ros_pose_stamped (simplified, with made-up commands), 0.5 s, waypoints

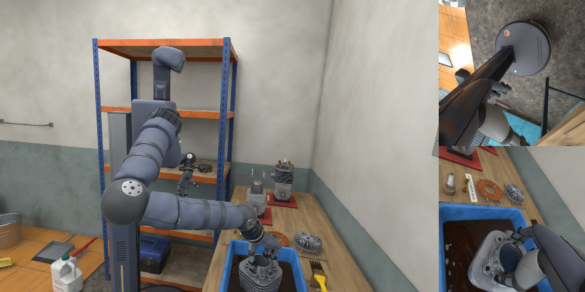R 389 -395 111, -1 0 -100, 92 40 -1, 57, tips 16 14 125, 25 85 126, 6 86 126, -10 42 56, -22 41 51. L 200 148 119, 26 -88 -41, 57 -20 80, 96, tips 15 12 123, 21 -106 124, 4 -106 125, -13 -107 122, -28 -104 102. Base. Camera 116 -969 602, 20 96 -18, 98 -19 5
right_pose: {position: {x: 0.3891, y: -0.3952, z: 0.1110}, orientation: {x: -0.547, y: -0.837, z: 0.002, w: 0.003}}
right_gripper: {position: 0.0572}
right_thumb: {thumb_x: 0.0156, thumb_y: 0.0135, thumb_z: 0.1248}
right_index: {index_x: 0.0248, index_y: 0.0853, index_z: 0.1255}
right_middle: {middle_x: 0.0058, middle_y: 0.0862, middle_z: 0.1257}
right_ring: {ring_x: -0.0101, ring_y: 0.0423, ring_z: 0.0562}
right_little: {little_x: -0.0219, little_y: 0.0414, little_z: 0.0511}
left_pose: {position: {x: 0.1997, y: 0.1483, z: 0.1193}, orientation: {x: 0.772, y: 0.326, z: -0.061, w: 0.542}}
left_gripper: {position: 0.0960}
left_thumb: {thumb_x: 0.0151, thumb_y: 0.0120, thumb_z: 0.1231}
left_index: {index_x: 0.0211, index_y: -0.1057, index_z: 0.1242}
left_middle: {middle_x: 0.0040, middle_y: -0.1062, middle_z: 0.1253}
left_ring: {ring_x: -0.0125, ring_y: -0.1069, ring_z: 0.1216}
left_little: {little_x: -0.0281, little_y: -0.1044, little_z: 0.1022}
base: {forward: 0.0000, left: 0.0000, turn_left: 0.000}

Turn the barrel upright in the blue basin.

right_pose: {position: {x: 0.3846, y: -0.3983, z: 0.1163}, orientation: {x: -0.444, y: -0.896, z: -0.001, w: 0.001}}
right_gripper: {position: 0.0423}
right_thumb: {thumb_x: 0.0195, thumb_y: 0.0604, thumb_z: 0.1085}
right_index: {index_x: 0.0219, index_y: 0.0590, index_z: 0.1214}
right_middle: {middle_x: 0.0057, middle_y: 0.0612, middle_z: 0.1193}
right_ring: {ring_x: -0.0105, ring_y: 0.0418, ring_z: 0.0568}
right_little: {little_x: -0.0211, little_y: 0.0405, little_z: 0.0518}
left_pose: {position: {x: 0.1986, y: 0.1496, z: 0.1192}, orientation: {x: 0.772, y: 0.326, z: -0.061, w: 0.542}}
